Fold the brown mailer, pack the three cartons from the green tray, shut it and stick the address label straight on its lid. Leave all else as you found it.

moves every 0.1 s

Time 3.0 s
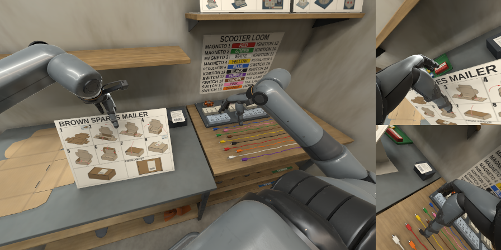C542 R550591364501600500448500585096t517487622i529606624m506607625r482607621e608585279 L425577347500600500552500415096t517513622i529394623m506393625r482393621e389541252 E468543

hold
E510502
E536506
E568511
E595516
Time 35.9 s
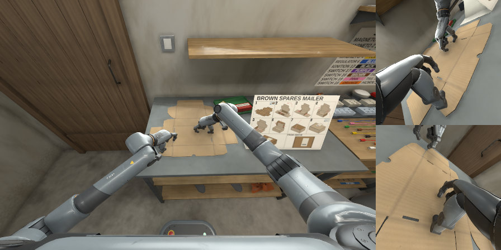C547 R525656376498600502403498523031t515514610i527581612m506544575r487540567e577599290 L473644347512598518445521419034t517488611i527420613m506456575r487460567e399610250 E500548

hold
Rt498502503
Rt499502503
Rt500501503
R499516499t501500503 L508504499500500500500
R499506499 L519505491501500499500
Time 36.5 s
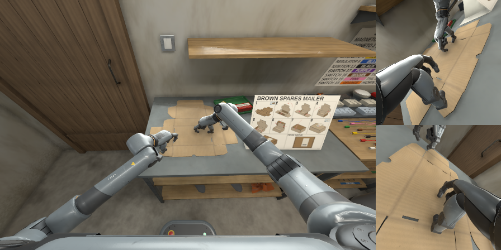C548 R526655375498600501403498523030t514515610i527580613m506544575r487540567e578599289 L475645345512598518446522419034t517488611i527420613m506456575r487460567e400611248 E500548

R495497500t502499503i501507503 L526505485
R490490501500501500500t502498502 L528504482501500499500
R480489505500502500500t502498501i500502501 L529503484
R470493508500503500500t501498499i499496498 L531504488501501499500
R467502510500504500500t501498499i500494498 L532505495
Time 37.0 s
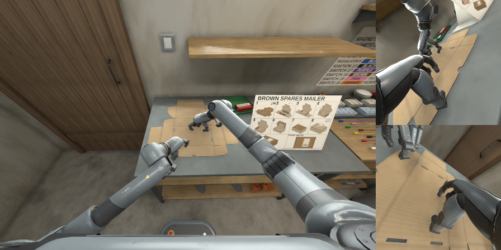C548 R516652377498600500403498526035t517513612i527584614m506544575r487540567e574598291 L491647337514597520446524420034t517488611i527420613m506456575r487460567e410617243 E500548

R470507510500504500500 L532505500
R481512506i500498499 L529508501
R492515502 L522512499
R499518500 L513513499501500500500
R499524499 L504512500
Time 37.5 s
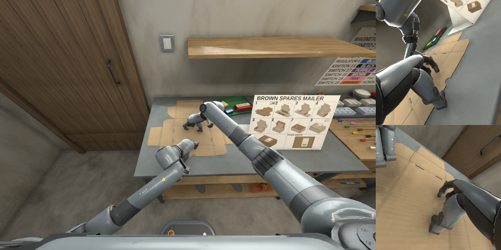C548 R509656380499600501404498529034t518512610i527581612m506544575r487540567e566598295 L502652338513597520446524420034t517488611i527420613m506456575r487460567e419621246 E500548

R499526499 L499510502
Rt499499502
R499525499t499499503 L498504505
R499525499i500499502
Rt498500504 Lt500501501
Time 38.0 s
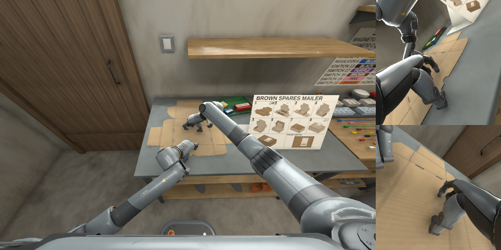C547 R508656381499600501404499529035t518511609i527581612m506544575r487540567e565597297 L502653338514597521446525420033t517488611i527420613m506456575r487460567e420622246 E500548

R501525497t498500504 L499504506
R503525495t498501504i500500503 L499504509
R505525493 L499505511
R507525492t499501505i500501503 L500505511
R507526492 L500505512t499502501
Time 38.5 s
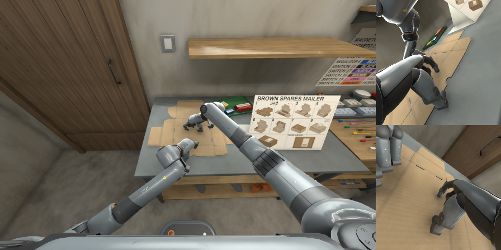C547 R510656380498600502404498529033t515513610i527581613m506544575r487540567e567598295 L502653340514597520446524420035t519489611i527420613m506456575r487460567e421622248 E500548

L500505513
R506526495t502498504 L500503513t497499501
Rt504497504 L500499511502500499500
Rt505496504i500499501 L500499509t494496500
Rt505495504 L500500508t493494499
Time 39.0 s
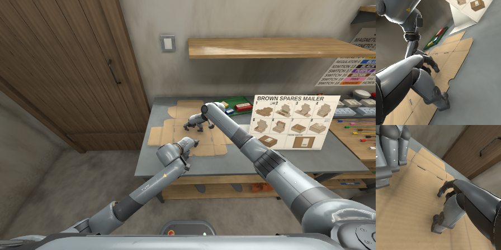C547 R510656379498600502404497529031t514515610i527583613m506544575r487540567e568599294 L503652341514597521446525420039t521493614i527420613m506456575r487460567e421621249 E500548

Rt506494504 Lt493493498
Rt507494504i500498501 Lt493492497
Rt507493504 L499501509t493491496
Rt508492504i500497501 L499500509t492491496
R504526496 L499498510502500499500t492490496
